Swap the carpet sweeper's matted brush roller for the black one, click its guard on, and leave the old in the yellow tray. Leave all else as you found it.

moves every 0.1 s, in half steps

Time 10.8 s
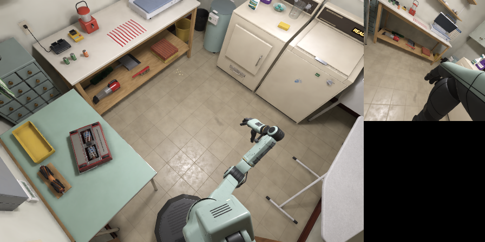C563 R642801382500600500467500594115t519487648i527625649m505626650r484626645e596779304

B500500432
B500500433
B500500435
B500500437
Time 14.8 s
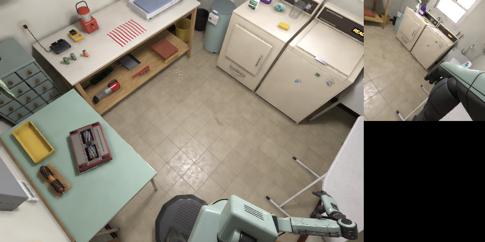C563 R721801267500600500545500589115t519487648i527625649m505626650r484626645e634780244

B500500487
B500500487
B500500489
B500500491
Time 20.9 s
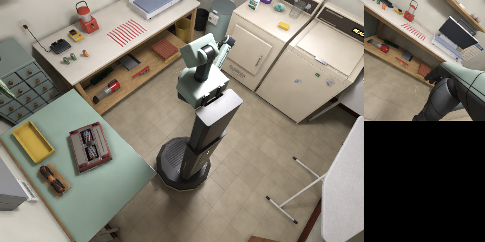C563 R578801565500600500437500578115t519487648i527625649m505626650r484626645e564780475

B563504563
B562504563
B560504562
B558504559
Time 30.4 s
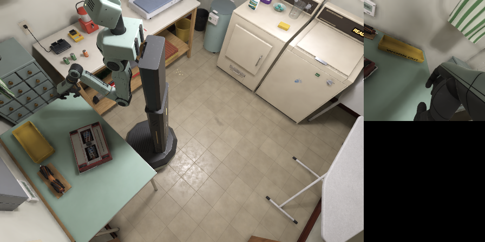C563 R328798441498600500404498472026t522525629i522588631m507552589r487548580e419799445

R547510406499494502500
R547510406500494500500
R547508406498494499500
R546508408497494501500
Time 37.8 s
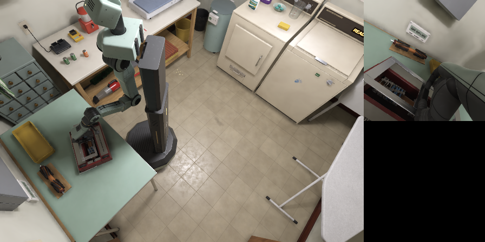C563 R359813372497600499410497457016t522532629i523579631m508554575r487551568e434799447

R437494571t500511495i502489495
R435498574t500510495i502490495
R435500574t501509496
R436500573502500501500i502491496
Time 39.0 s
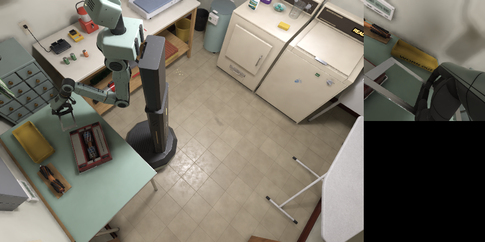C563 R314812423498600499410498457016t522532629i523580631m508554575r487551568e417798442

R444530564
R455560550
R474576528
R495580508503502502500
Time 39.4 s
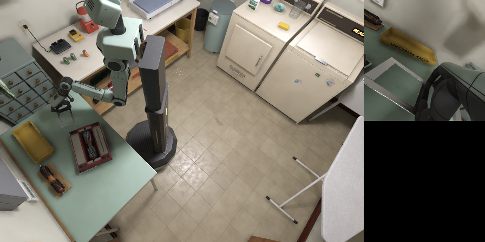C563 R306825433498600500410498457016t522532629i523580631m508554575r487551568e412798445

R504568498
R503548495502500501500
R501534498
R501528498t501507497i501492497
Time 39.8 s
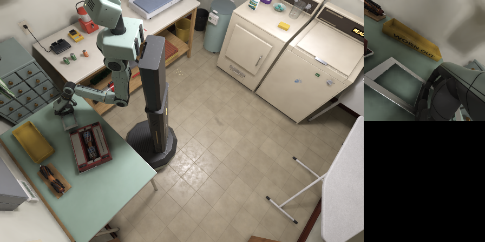C563 R306835433498600501410498457016t522532629i523580631m508554575r487551568e416798444

R503518499t500503499i500497499
Rt500499500i501500500
Ri500501500
Rt500499500
Rt500499500i499501500
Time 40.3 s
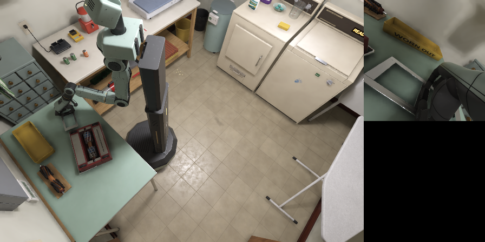C563 R306836432498600501410498457018t522531629i523581631m508554575r487551568e417798444

Rt500497500i500502500
Rt500493500i499507500m500499503r500499502
Rt500492500i499509500m500498508r500499506
Ri498508500m500498509r500497508
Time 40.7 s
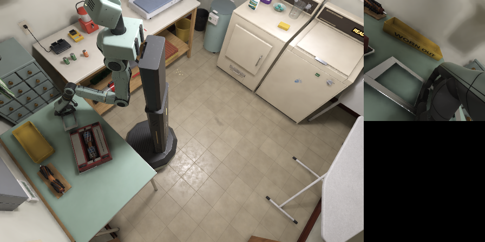C563 R306836432498600501410498457028t521523629i522588630m508552581r487550572e417798444

Rm500499508r500498508
Rt501501500i499500500m500500507r500499506
Rt500503500i500496499m500501504
Rt501506499i501493498m500501498r500501498
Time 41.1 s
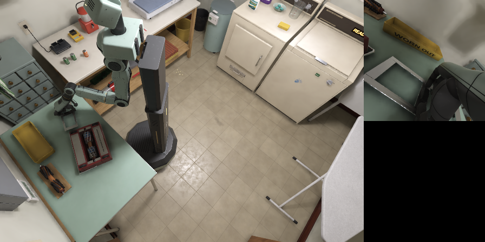C563 R306836432498600501410498457027t522524629i522588630m508552589r487549579e417798444

Rt500509499i501491498m500500496r500500496
R500500500t500499500i500501501m500500502r500500501
R500488500
R500472500
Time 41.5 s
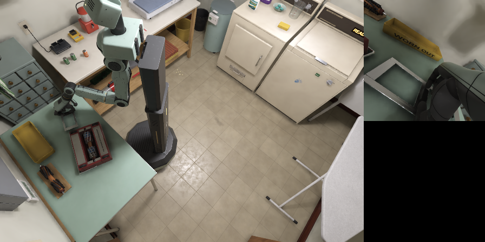C563 R306834432498600501410498457025t522525628i522587630m508553589r487549579e416798444

R498452499
R500434500
R500428500
R499430502
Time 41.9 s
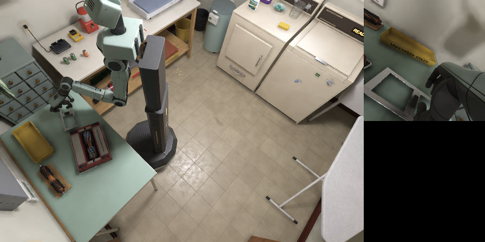C563 R306820432497600501410498457026t522524629i522587630m508553590r487549579e413798444

R499442502
R500460500
R498480499
hold
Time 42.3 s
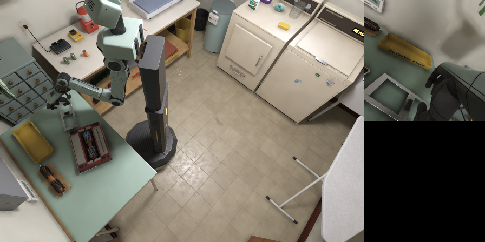C563 R306812432497600501410498457026t522524629i522587630m508553590r487549579e408797445

R500502500
hold
hold
Rt500499503i499503504
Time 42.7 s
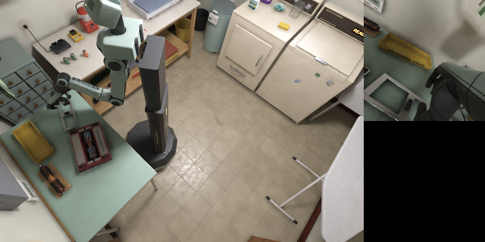C563 R306812432498600501410498457027t522524629i522588631m508553590r487549579e408797445

Rt501492512i498512514
Rt500480519i497525518
Rt499473516i498531512
Rt498474506i500519504
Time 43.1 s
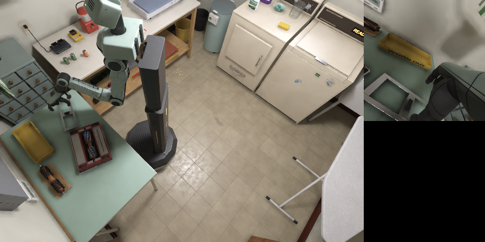C563 R306812432498600501410498457068t521500649i519621649m508553590r487549579e408797445

hold
Rt499493499i501503499
Rt499497500
Rt499497500
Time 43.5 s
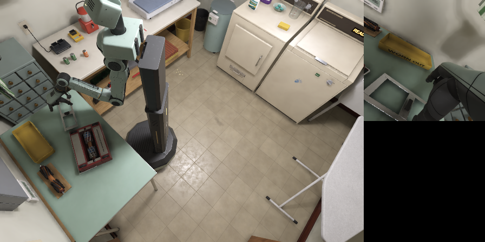C563 R306812432498600501410498457080t520488648i520622649m508553590r487549579e408797445

R506502494t500506501i500497501
R517502482t500510501i500493501
R531502463t500512500i500490500
R549502444499500502500t499511500i499490500
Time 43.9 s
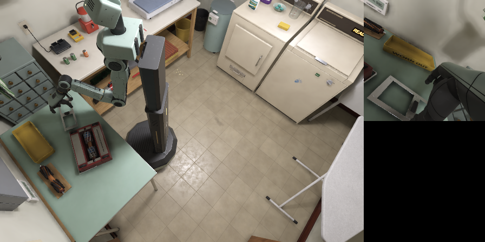C563 R311812427497600501410498457063t520500649i520612650m508553590r487549579e411797444

R561504432t500510500i500491500
R567504427t500511500i500491500
R568504425t500511500i500490500
R567504424497498501500t500511500i500491500
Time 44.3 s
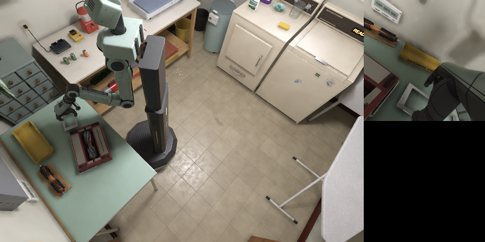C563 R326812410496600501410497457044t519513649i520600650m508553590r487549579e425799442

R567504424t500510500i500490500
R568504425t500510500i500490500
R568504425t500509500i500489500
R565504426496500499500t500509500i500489500
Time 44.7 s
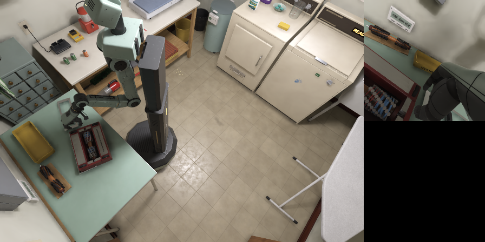C563 R341813393496600500410496457026t519525649i520587650m508553590r487549579e434799445

R564504427t500509500i500494500
R564504427t500503500i500494500
R564504427t500503500
R563504429t500502499i501494499m500500499
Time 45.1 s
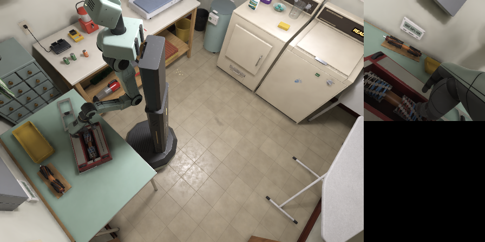C563 R355813377495600499410495457016t519531649i520580651m508553590r487549579e436799448

R557504435t500502500i500499500m499500500
R543502449m499500500
R528502468498498499500
R514504485
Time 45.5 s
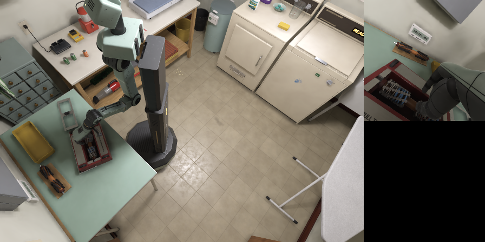C563 R364813367495600498410495457014t520533649i520579651m507553589r487549579e434799448

R504502498498500499500m501500500
hold
hold
R498518499
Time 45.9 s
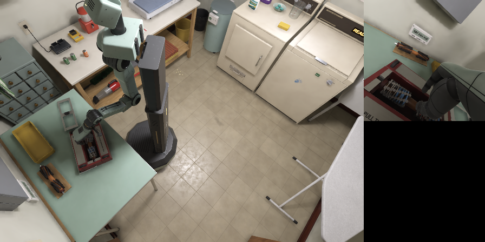C563 R364813367496600498410495457014t520533649i520580651m508553589r487549579e434799448

R498532499
R500540500
R502542501
R500536500499500502500
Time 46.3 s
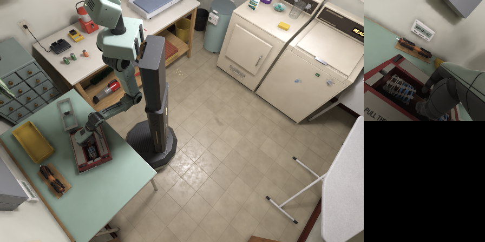C563 R364822367496600498410495457014t520533649i520580651m508553589r487549579e436799451

R500530500
R500526500
R500522500
R500512500
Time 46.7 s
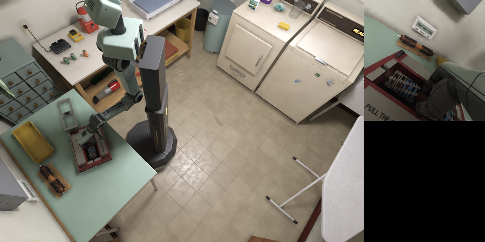C563 R364827367495600498410495457014t520533649i520580651m508553589r487549579e437799453

hold
hold
Rt500504500i501494500
Rt500505500i501493500
Rt500505500i501493500
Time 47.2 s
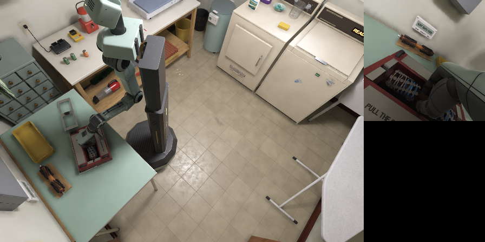C563 R364827367495600497410495457010t520535649i521575651m508553589r487549579e438799453

Rt500501499i500497499
Rt500507498i501492497m500500499r500500499
R500504500t501513496i502486495m500499496r500500496
Rt502517495i503484495
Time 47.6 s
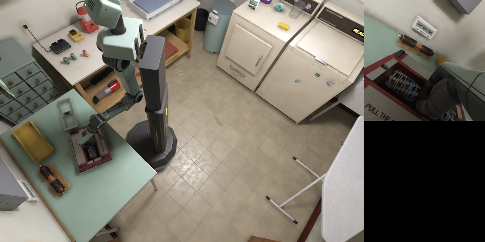C563 R364827367495600497410495457008t520536648i521573650m508552587r487549577e438799453

Rm500500496r500500497
Rt501516496m500500496r500500497
Rt501515496m500500496r500500497
Rm500500496r500501497
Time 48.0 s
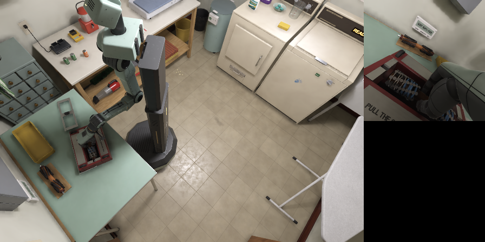C563 R364827367495600497410495457007t520536648i522573650m508552582r487549573e438799453

Rm500500496r500501497
hold
R500492500i502485495m500500497r500501497
R500474500
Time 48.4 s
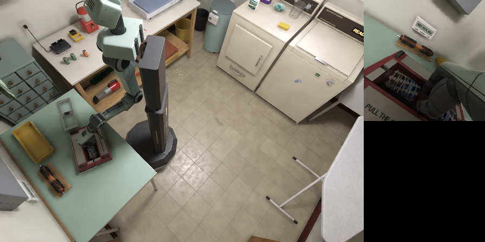C563 R364826367495600497410495457007t520536648i522573650m508552578r487550569e437799453

R497450501m500501498r500501498
R493424500
R473420501500498500500
R443434503503494499500
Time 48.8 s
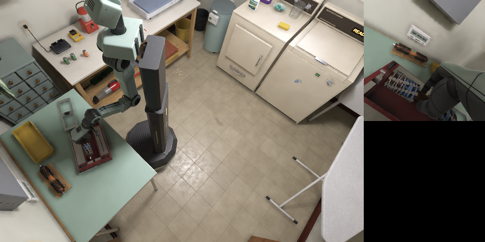C563 R360810367495600497410494456008t519536648i521573650m508553577r487551568e433799447

R418458504501492498500
R404484504500490500500
R400500506500490500500
R399504508499490502500
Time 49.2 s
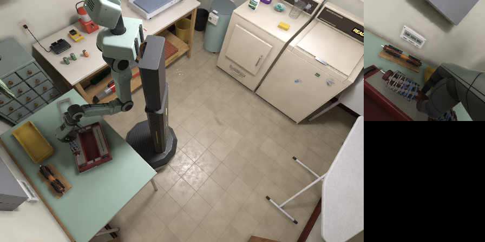C563 R339806368496600497414496449008t519536648i521573650m508553577r487551568e422799435

R400504506501490503500
R399504505501490503500
R399504505499490502500
R399506505499490502500
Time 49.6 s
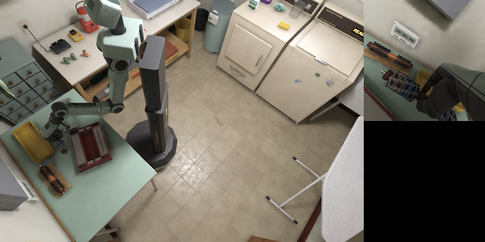C563 R316807370496600497419495442008t519536648i521573650m508553577r487551568e407796429

R399506505499490502500
R400506506499490502500
R400504506501490503500
R400504504501490503500
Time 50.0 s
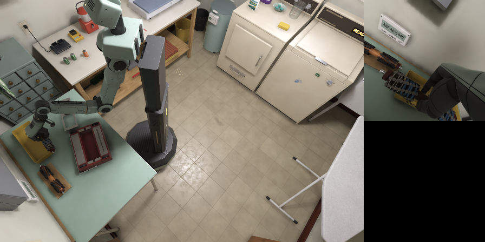C563 R293808371496600497424495435008t519536648i521573650m508553577r487551568e390789426

R400506504499490502500t503515496m500501499r500501499
R399506505499490502500
R404508504499490502500
R411514504499490502500
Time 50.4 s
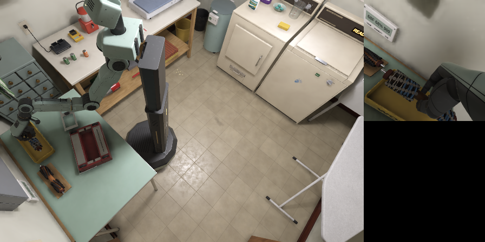C563 R272809373497600496429496429008t520536648i521573650m509554576r487552567e372779424

R434522502
R467530500501498503500
R491530499
hold
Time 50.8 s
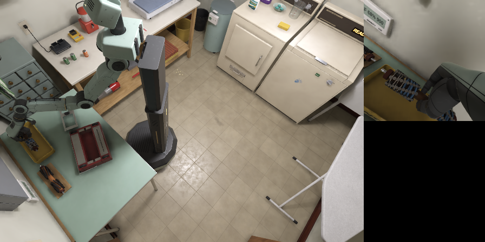C563 R264815373497600497431495428008t520536648i521573650m509554576r487552567e365773424

R502504497499500502500
hold
R500504500
R500512500
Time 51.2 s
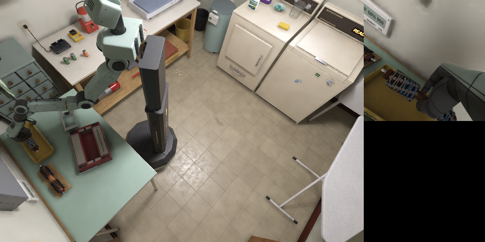C563 R264815373496600496431495428008t520536648i521573650m509554576r487552567e365773424

R500526500
R500538500
R499548502
R498548503
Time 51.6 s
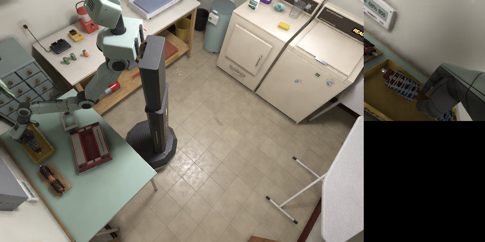C563 R264824373497600496431495428008t520536648i521573650m509554576r487552567e366774424

R499540502
R500528500
R500524500
R500518500t501508498i501492498
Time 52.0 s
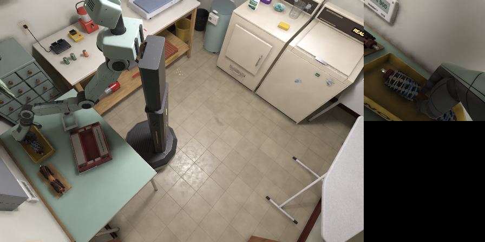C563 R264830373496600496431495428008t520536648i521573650m509554576r487552567e366774424

Rt499500500i500499500
Rt500499500i500501500
hold
Rt500499500i500501500
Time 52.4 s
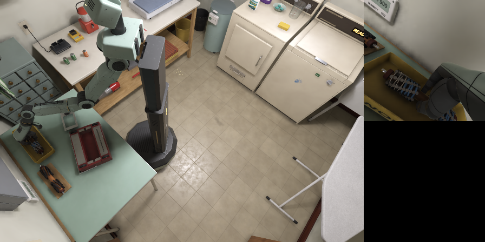C563 R264830373496600496431495428011t520534649i521575650m509554576r487552567e366774424

hold
Rt501497500i500503500
hold
Rt500498500i499503500m500499502r500499502
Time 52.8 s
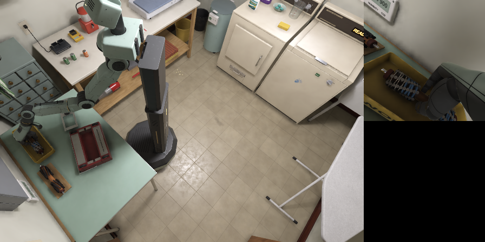C563 R264830373496600496431495428015t520532649i521578650m508554576r487552567e366774424

Rt499500500m500499507r500498506
Rt499501500
Rm500497506r500499506
Rm499499506r500499506
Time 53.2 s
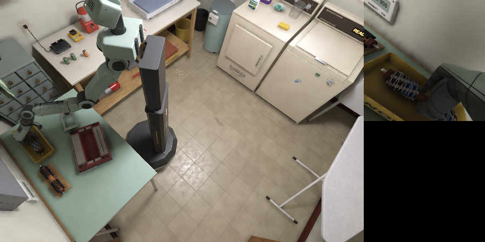C563 R264830373496600496431495428014t519532649i520579651m509551584r487550574e366774424

Rm499500506r500499506
Rr500499504
R500492500
R500474500m500501501
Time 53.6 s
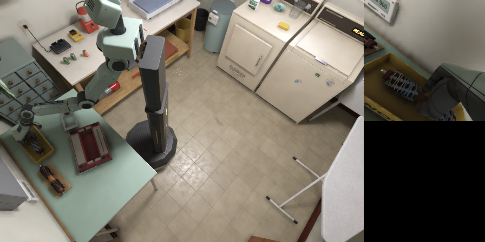C563 R264829373496600496431495428014t519532649i520579651m508552588r487549579e366774424

R502452497
R507430493m500500501
R521432475
R541456448
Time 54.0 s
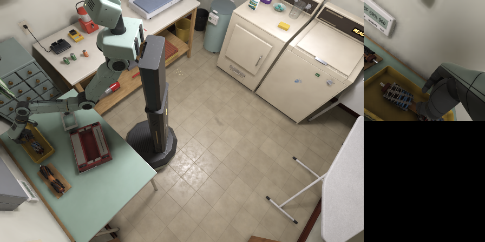C563 R267815369496600496431494428014t519533649i520579651m508552589r487548579e367774423

R557480427
R562496424
R563504422501498498500
R563506422
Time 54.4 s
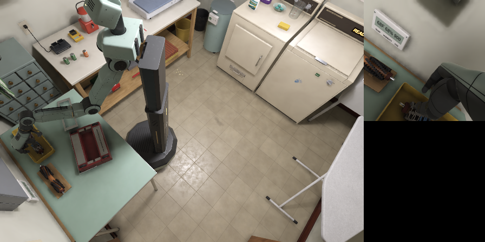C563 R281813352496600497431495427014t519533649i520579651m508552589r487549579e374778417

R562506424
R562506424498498499500
R563504422
R563506422500498500500
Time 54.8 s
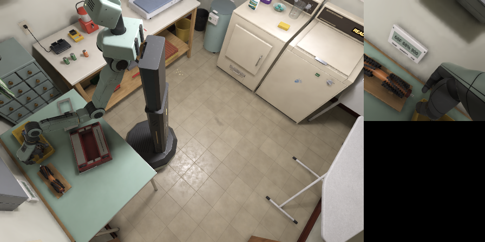C563 R295814334497600496432495427014t519533649i520579651m508552589r487549579e381780410

R562506424
R562504424
R561504425
R557504427500498500500
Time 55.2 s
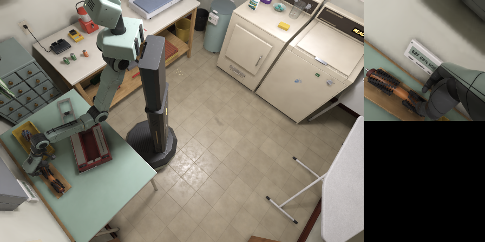C563 R309815317497600497433495426014t519533649i520579651m508552589r487549579e387781403

R548504441
R535504458
R520504477
R508502491
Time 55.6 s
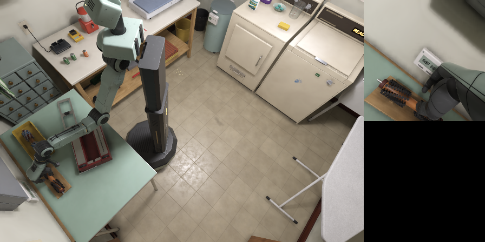C563 R315816309496600497433495426014t519533649i520579651m508552589r487548579e390780399

R501502498
hold
hold
R500516500498498499500
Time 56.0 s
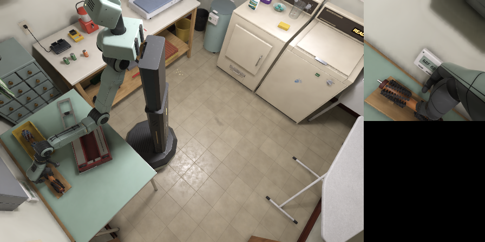C563 R315816309496600496433495426014t519533649i520579651m508552589r487548579e390780399

R501530503
R499540504
R499540502
R500534500
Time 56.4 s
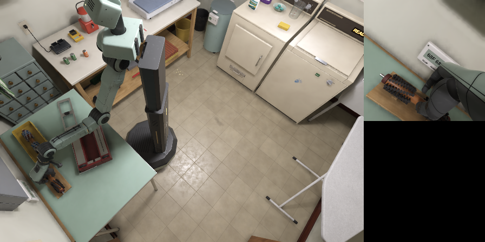C563 R315824309497600496434495425014t519533649i520579651m508552589r487549579e391781400

R500528500
R500526500
R499522502
R501512503
